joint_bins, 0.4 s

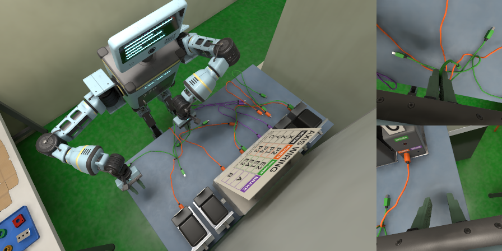R joints 113 83 -94 122 68 -64 44, 484 -407 158, 50 0 -87, 0 -100 0, 31. L joints 139 8 -111 111 103 -67 97, 392 -17 177, 12 0 -99, 1 -100 0, 4. Torso joints 441. Base. Camera 805 -272 1198, -37 23 -90, 64 76 -7

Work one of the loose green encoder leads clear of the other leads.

127 128 128 128 128 128 128 73 134 124 146 103 154 106 108 0 129 128 128 128
